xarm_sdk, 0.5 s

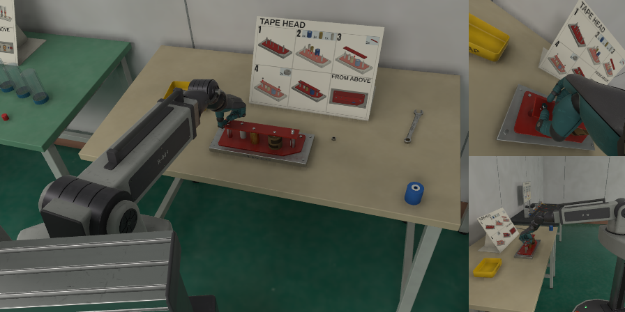R 599 -245 89, -1 2 -100, 81 -59 -2, 5, tips 18 31 104, 18 65 105, 7 36 86, -8 32 78, -18 32 70. Base. Camera -508 -346 1058, 70 6 -71, -1 -100 -10
arm.set_servo_cartesian([599.2, -244.6, 89.1, -178.6, -0.8, 53.7])
arm.set_gripper_position(43)
arm.move_thumb(17.7, 30.6, 104.4)
arm.move_index(18.2, 64.5, 104.9)
arm.move_middle(6.6, 36.0, 86.5)
arm.move_ring(-8.2, 31.7, 77.9)
arm.move_little(-18.4, 32.2, 70.2)
base.move(0.0, 0.0, 0.0)

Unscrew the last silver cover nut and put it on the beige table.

arm.set_servo_cartesian([598.6, -240.5, 89.3, -179.7, 0.5, -8.6])
arm.move_thumb(17.7, 30.7, 104.4)
arm.move_index(18.1, 64.5, 105.0)
arm.move_middle(6.5, 36.2, 86.2)
arm.move_ring(-8.3, 31.0, 77.1)
arm.move_little(-18.1, 31.9, 70.8)
